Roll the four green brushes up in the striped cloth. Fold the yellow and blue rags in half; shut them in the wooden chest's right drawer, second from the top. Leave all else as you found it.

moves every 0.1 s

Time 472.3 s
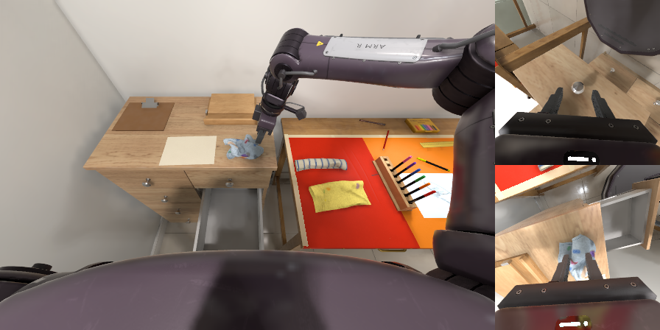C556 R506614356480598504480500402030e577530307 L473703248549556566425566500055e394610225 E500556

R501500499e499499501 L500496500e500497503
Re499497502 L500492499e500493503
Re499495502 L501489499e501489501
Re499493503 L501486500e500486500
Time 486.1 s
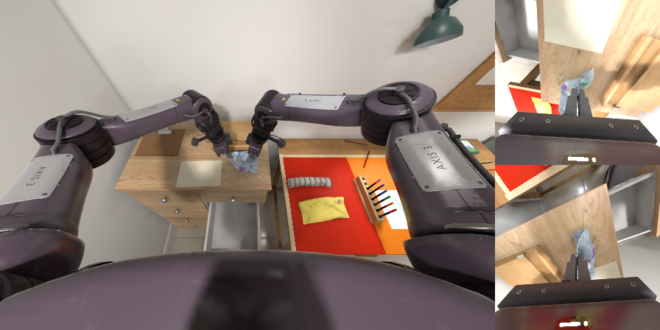C556 R501654365482598505470500405002e563553313 L477653365529596504485500599003e412566306 E500556

R501495499
hold
hold
hold
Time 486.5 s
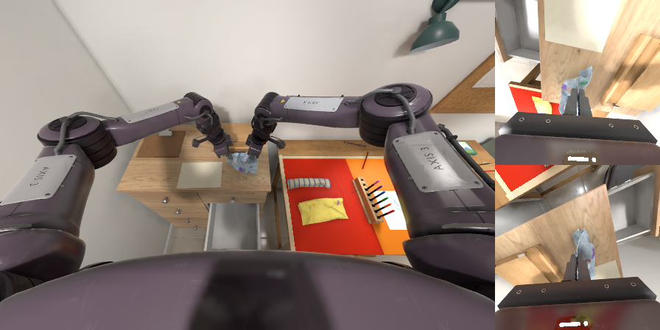C556 R501655364482598505470500405002e563554313 L477655365528596504485500599003e413566306 E500556

L500498498
hold
hold
hold
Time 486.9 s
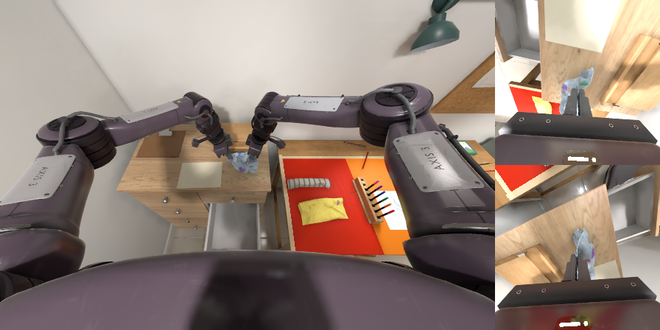C556 R501655364482598505470500405002e563554313 L477655365529596504485500599003e412566306 E500556

hold
R501498497501499500500 L500498497500501500500
R502496496501498500500 L500496496
R504494495500497501500 L500494494500501500500
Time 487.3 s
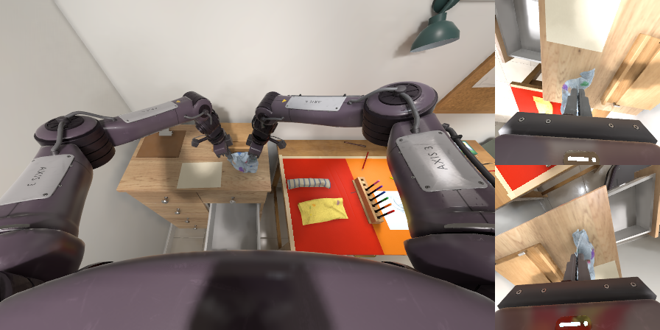C556 R502654364481598506472500404002e564553312 L477654364529596504486500599003e412566306 E500556

R505493494500495501500 L500493493500502501500
R505492492500494501500 L499492492500502501500
R506491491500494501500 L499490491500502501500
R506489492501494501500 L499489491500502501500
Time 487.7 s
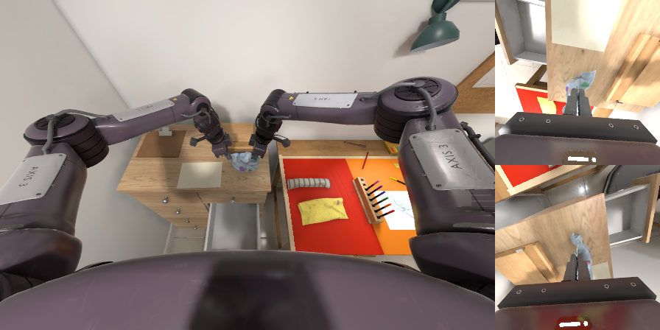C556 R504650361479598504480500402002e568551312 L477650361528596503490500599003e410564305 E500556

R506489492501494501500 L499490490500502501500
R505490491500494501500 L499490490500503501500
R505489492500495501500 L499489491
R504488492500495501500 L500488492500502500500
